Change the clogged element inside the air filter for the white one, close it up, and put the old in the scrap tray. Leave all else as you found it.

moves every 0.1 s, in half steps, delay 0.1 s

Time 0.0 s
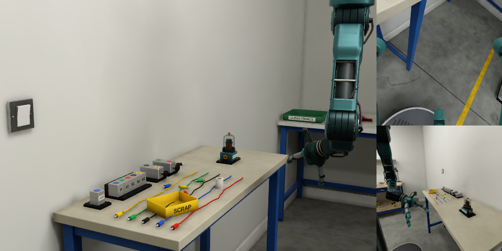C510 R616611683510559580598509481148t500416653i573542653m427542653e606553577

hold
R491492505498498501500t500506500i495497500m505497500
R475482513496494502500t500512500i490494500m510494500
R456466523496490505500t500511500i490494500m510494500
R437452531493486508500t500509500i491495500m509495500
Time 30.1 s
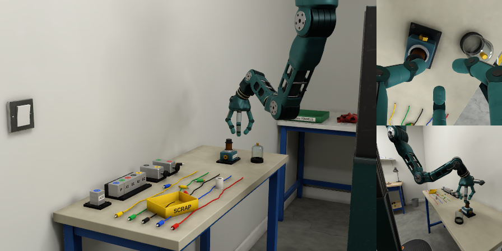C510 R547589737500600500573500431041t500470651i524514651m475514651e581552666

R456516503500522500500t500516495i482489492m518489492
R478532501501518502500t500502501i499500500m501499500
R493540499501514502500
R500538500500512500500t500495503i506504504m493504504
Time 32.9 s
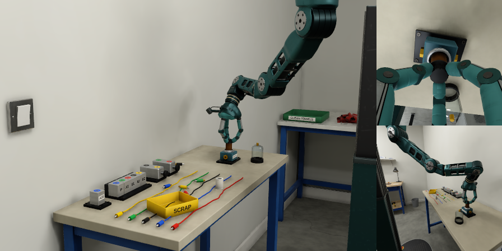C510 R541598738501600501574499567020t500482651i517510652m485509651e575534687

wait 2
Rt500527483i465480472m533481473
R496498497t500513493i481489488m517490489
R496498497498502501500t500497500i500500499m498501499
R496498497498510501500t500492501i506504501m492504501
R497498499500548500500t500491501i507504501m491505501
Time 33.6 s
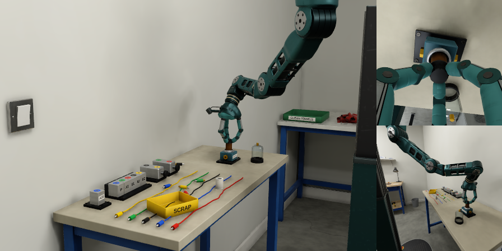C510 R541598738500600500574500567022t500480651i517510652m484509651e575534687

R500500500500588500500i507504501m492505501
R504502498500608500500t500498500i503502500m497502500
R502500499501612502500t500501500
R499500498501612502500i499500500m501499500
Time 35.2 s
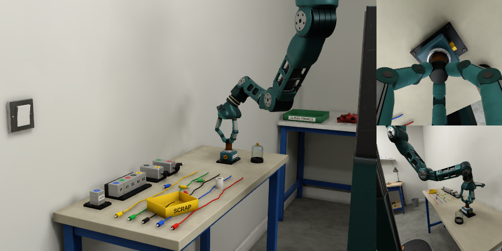C510 R541598738501600500599499513020t500481652i516509652m485509651e579542679

R497498499498404501500t500499500i501500500m499500500
R499498498498482501500t500498500i501501500m499501500
R500500500500564500500t500497500i502501500m498501500
R499500498502604499500t500497500i502501500m498501500
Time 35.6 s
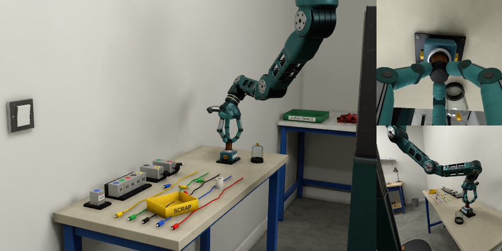C510 R541598738500600500588500548024t500479652i518510652m483510652e578540682

R501498497503612501500t500496500i503502500m497502500
R499500498501612502500i503502500m497502500
R500502500500612500500t500502501i498499501m501499501
R498502501500610500500
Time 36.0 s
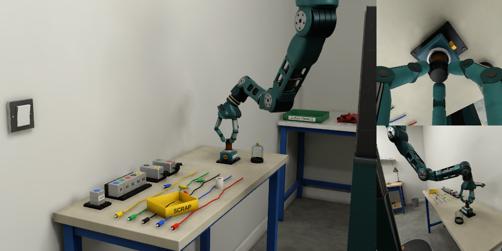C510 R541598738500600500595500468031t500475652i520512652m480511652e580550670

R497500499501604502500t500504500i496498500
R497498499501566502500t500501499i498499499
R499498498502516499500t500505498i494496497m506497497
R501500497499456498500t500509496i488493494m511494494
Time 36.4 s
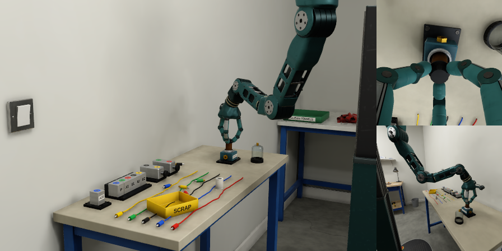C510 R541598738500600500560500420024t500479652i518510653m483510653e579552665

R500502500499412498500t500511496i485491493m514492493
R501500502500392500500t500509496i487493493m510494495
R500500500500388500500t500510496i486492493m512493494
R500500500498388501500t500511495i485491492m513492493
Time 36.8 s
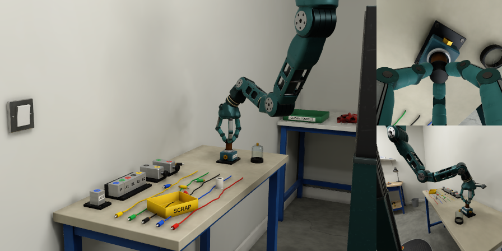C510 R541598738501600500596499472020t500481651i516509652m485509651e580548673

R500500500498390501500t500509497i488493494m511494495
R500500500498390501500t500503499i496497498m504498498
R499500498498404501500t500499500i501500500m499500500
R499500498500480500500t500498500m499501500
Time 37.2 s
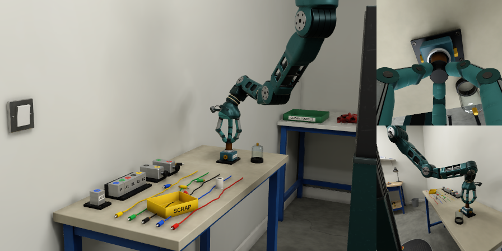C510 R541598738500600500586500550021t500481652i517510652m485509651e576536686

R500500500500564500500t500498500i501501500m498501500
R499500498500604500500t500497500i502501500m498501500
R499498498500612500500t500496500i503502500m497502500
R499498498502612499500t500497500i504502500m497502500
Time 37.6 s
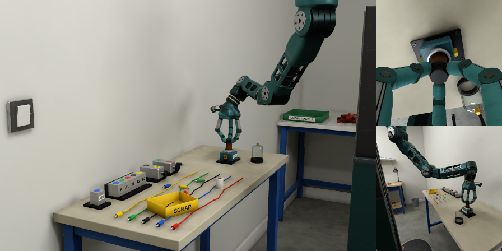C510 R541598738500600500600500509026t500478652i518511652m482510652e579545676

R500500500503612501500t500502501i497499500m501499501
R498502501501610502500m503498501
R497500499501602502500t500504500
R497498499500564500500t500502499i499499499m501499499
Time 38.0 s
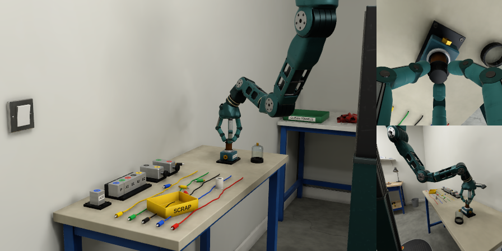C510 R541598738500600500574500433025t500479653i518510652m482510653e579552666

R499500498500524500500t500505498i494497497m506497497
Rt500509496i489494494m511494494
Ri488493495
R500500500500492500500
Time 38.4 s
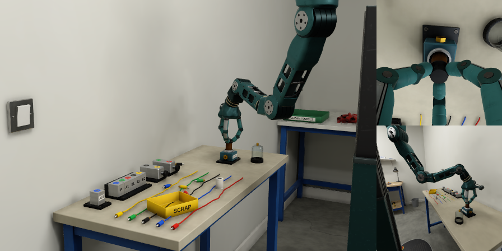C510 R541598738500600500560500420020t500481652i516509652m484509652e578552665

R499500498500454500500
R499500498499412498500
R500500500500392500500t500508497i488493494m510494495
R502500499498390501500t500510496i487492493m512493494
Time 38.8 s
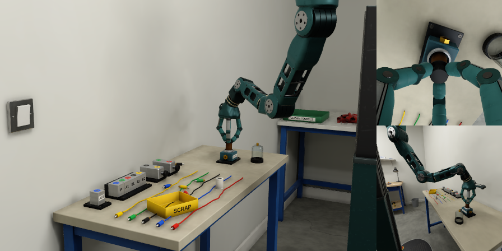C510 R541598738501600500588499452020t500481651i516509652m485509651e580549670

R500500500500388500500t500511496i485491492m514492493
R500500500500388500500t500509497i488493494m511494495
R500500500498388501500t500503499i496498498m504498498
R500500500498404501500t500499500i501500500m499500500
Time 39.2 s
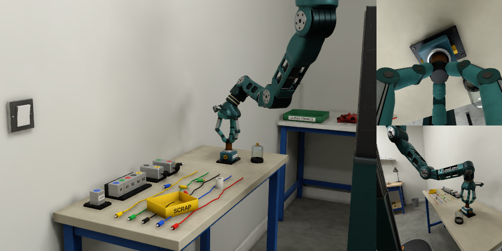C510 R541598738501600501594499533020t500482652i516509652m485509652e577539683

R500500500498482501500t500498500m499501500
R500500500500564500500t500497500i501501500m498501500
R501500497502604499500t500497500i502501500m498501500
R501498497500612500500t500496500i504502500m497502500
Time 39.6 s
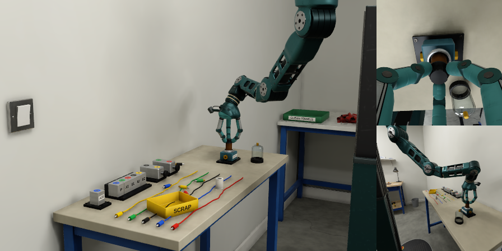C510 R541598738501600500596500529025t500479652i518510652m482510652e579543679

R499498498501612502500i504502500m497502500
R497500499503612501500t500503500i498499500m502499500
R497502499500610500500i496498500
R498500501500604500500
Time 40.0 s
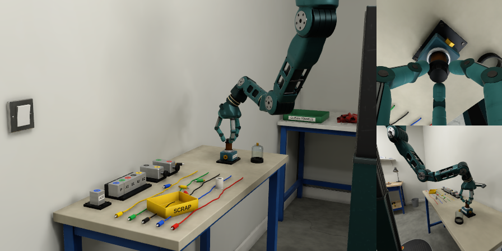C510 R541598738500600500586500449028t500478652i519511652m481511652e579551667

R498500501503566501500i499499500
R499500498503516501500t500503499i496497498m504498498
R501500497499456498500t500508497i490494495m510494495
R502500499497412499500t500506497i492495495m508496496
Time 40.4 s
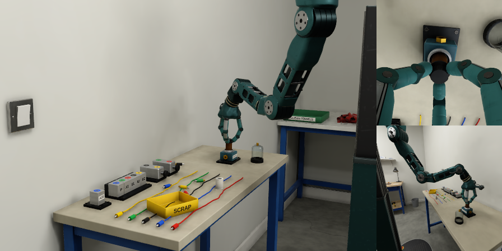C510 R541598738500600501564500423022t500480652i517510652m484509651e579552666

R500500500498392501500t500508496i491495495m507496496
R500500500500388500500t500509496i490494495m509495496
R500500500500388500500t500510496i488493494m510494495
R500498500500388500500t500507497i490494495m508495496
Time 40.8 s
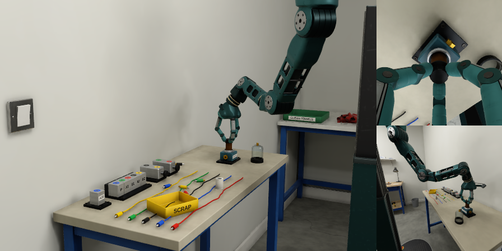C510 R541598738501600500600499492020t500481652i516509651m485509651e579545676

R500498500498388501500t500502499i497498499m503498499
R500498500498404501500t500499500i501500500m499500500
R499500498500482500500t500498500i501501500m499501500
R499500498500564500500t500498500i502501500m498501500
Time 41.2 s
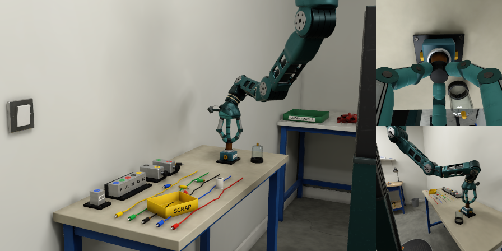C510 R541598738500600500581500559023t500480652i517510652m483510651e577537685

R501500497500604500500t500497500i502501500m498501500
R501498497501612502500t500497500i503502500m497502500
R499500498501612502500t500497500
R498500501500612500500t500502501i499499501m501500501
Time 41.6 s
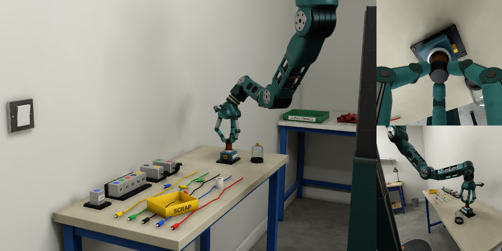C510 R541598738500600500599500488029t500477652i519511652m481511651e580548672

R498500501500612500500t500503501i497498501m502499501
R497500499502604499500t500504501
R497500499502564499500t500504500i496498500m504498500
R499500498500516500500t500504498i495497498m505497498
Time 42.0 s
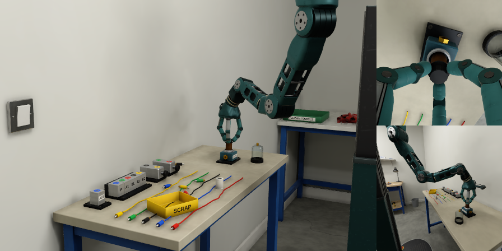C510 R541598738500600500563500422025t500480653i518510653m482510652e578552665

R501500497500458500500t500508496i489494494m510494495
R502500499500412500500t500509495i488493493m510494494
R500500500500392500500t500510496
R500500500500388500500t500511495i487492493m511494494
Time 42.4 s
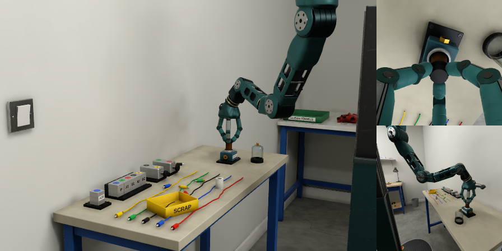C510 R541598738501600500588500452021t500481652i516509652m484509651e580550670

R500498500498388501500t500512495i485491492m513493494
R500500500498388501500t500509496i488493494m510494495
R500500500500388500500t500503499i496497498m503498499
R500498500498404501500t500499500i501500500m499500500
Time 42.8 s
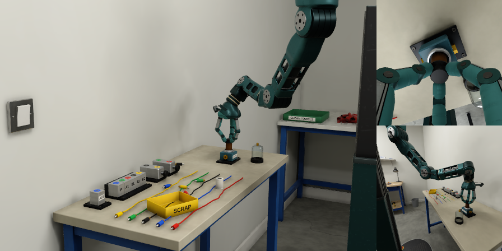C510 R541598738500600500594499533020t500481652i517510652m485509651e578539683

R500498500498480501500t500498500i501501500m498501500
R498500501500564500500t500498500i502501500m498501500
R499500498500604500500t500497500i502501500m498501500
R501498497501612502500t500496500i504502500m497502500
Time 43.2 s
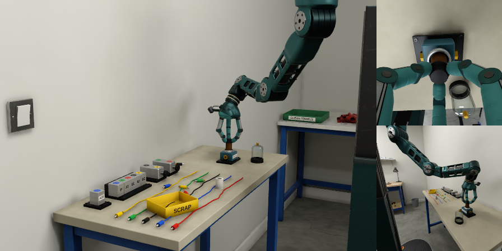C510 R541598738501600500596500529025t500479652i518510652m482510652e579543679

R501500497503612501500
R499500498500612500500t500503500i497498500m501499501
R497500499500610500500
R498500501500602500500m503498501
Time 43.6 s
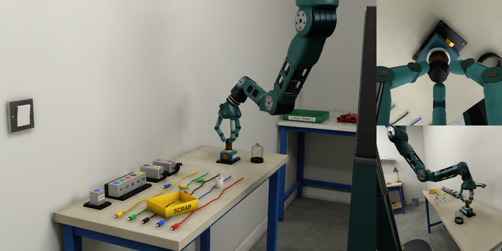C510 R541597738500600500586500449028t500478652i519511653m481511652e579551667

R498500501503566501500t500501500i499499500m501500500
Rt500504498i495497497m505497497
R499500498500504500500t500508496i489493494m511494494
Rt500506498i491495496m508495496
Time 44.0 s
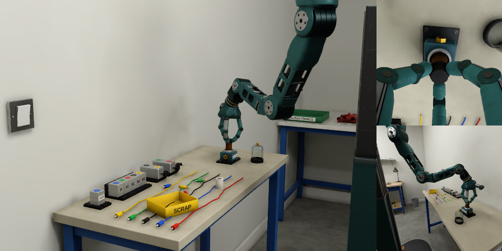C510 R541598738500600501559501420022t500480652i517510652m483510652e579552665

Rt500507497i490494495m509495496
R499500498500492500500t500507497m509495496
R499500498499452498500i489494494m510494495
R499500498499412498500t500508496
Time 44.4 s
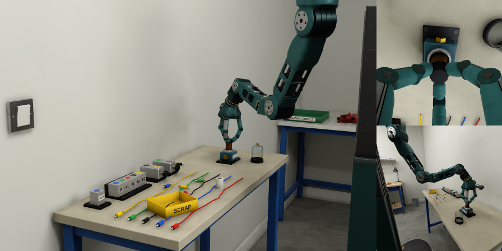C510 R541598738500600500564500423020t500481651i516509652m484509651e579552666

R500500500498392501500t500509496i488493494m510494495
R500500500498388501500t500510496i486492493m512493494
R500500500500388500500t500511495i485491492m513493493
R500500500500390500500t500508496i489493494m510494495
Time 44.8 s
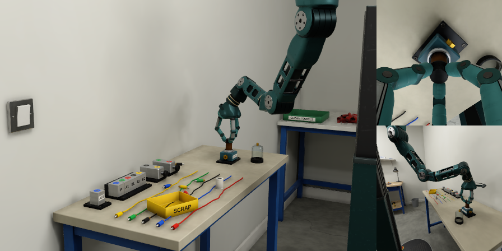C510 R541598738501600500600499492020t500481651i516509651m485509651e579545676

R500500500498390501500t500503499i496498499m503498499
R499500498498404501500t500499500i501500500m499500500
R499500498498480501500t500498500i501501500m499501500
R500500500500564500500t500498500i501501500m499501500
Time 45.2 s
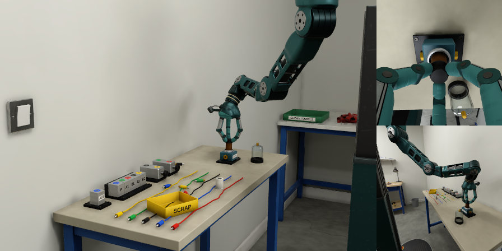C510 R541598738500600500581500559023t500480652i517510652m483510652e576536685

R501500497502604499500t500497500i502501500m499501500
R501498497503612501500t500497500i503502500m497501500
R499498498501612502500t500498500
R498500501501612502500t500501501i498499501m501499501
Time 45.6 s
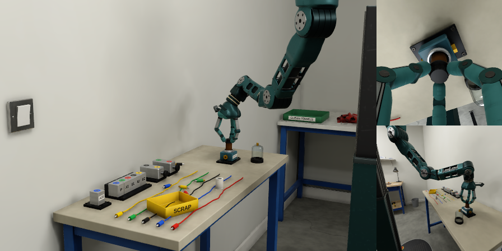C510 R541597738500600500599500488028t500477652i519511652m481511652e580548672

R498502501500612500500t500503501m503498501
R499500498500604500500t500503501
R497498499501564502500t500504500i497498500m503498500
R497500499502514499500t500504498i494496497m506496497
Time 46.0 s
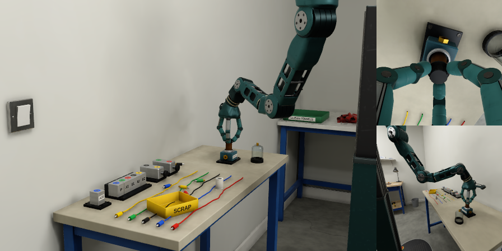C510 R541597738500600500563500422024t500479653i518510653m483510653e579552665

R501502497499458498500t500508496i488493494m511493494
R502500499499412498500t500509496i487492493m512493493
R501500502500392500500i487492493
R500500500500388500500t500510495i485491492m513492493
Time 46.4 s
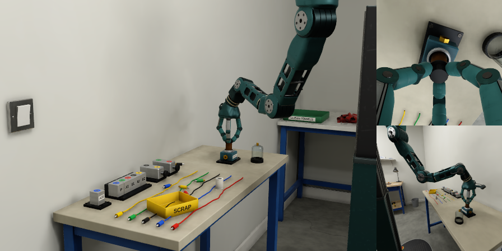C510 R541598738501600500588499452020t500481652i516509652m485509652e580549670

R500500500498388501500t500511495i484491491m515491492
R500498500498388501500t500509496i487492493m512493494
R500498500498388501500t500503499i496497498m504498498
R500498500498404501500t500499500i501500500m499500500
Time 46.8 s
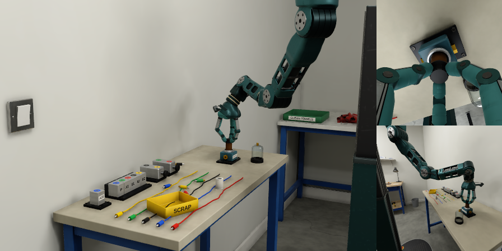C510 R541598738501600500594499533020t500481652i516509652m485509652e577539683

R499498498499482503500t500498500i501501500m499501500
R500498500500564500500t500498500i502501500m498501500
R501500497500604500500t500497500i502501500m498501500
R499500498500612500500t500495500i505503500m495503500
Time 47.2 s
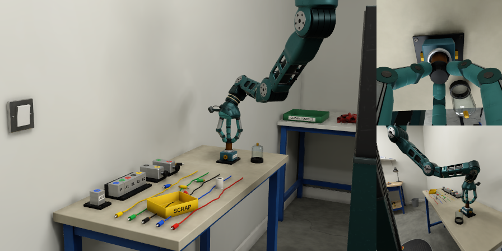C510 R541598738501600500596500529025t500479652i518510653m483510652e579543679

R499500498503612501500
R498500501502610499500t500502501i497498500m503498500
R497500499500610500500m504498500
R497500499501604502500
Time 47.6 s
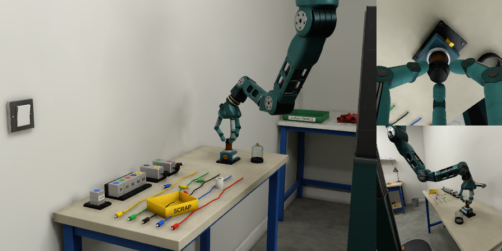C510 R541597738501600500586499449029t500476652i520512653m481511653e579551668

R499500498503566501500i498499499
R499500498500516500500t500505498i494497497m506497498
R500500500499458498500t500509496i488493494m511494495
R500500500499412498500t500510496i488493494m511493494
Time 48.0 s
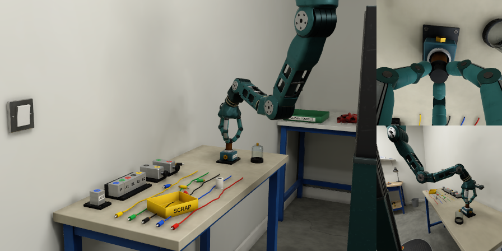C510 R541597738500600500564500423022t500480652i517510652m484509652e579552666

R500500500500392500500t500509496i488493494m511494494
R500500500499388503500t500510496i486492493m512493494
R500498500498388501500t500511495i485491492m514492493
R500498500500388500500t500509496i488493494m511494494
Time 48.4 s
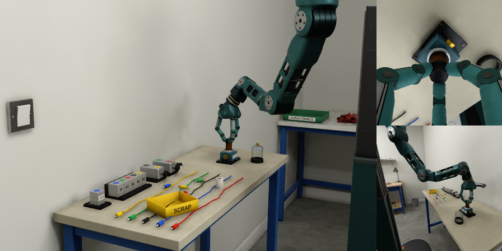C510 R541598738500600500600500492020t500481652i516509652m485509652e579545676

R498500501500388500500t500503499i496497498m504498498
R497498499498404501500t500499500i501500500m499500500
R499498498498482501500t500498500i501501500m499501500
R500500500500564500500t500497500i501501500m499501500
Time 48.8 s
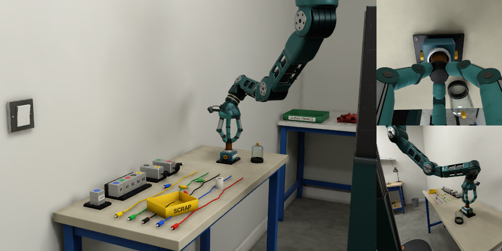C510 R541597738500600500581500559023t500480652i517510652m483510652e577536685

R502500499502604499500t500497500i502501500m499501500
R501498497503612501500t500495500i504503500m495503500
R499500498501612502500
R497502499501612502500t500503500i497498500m502499500
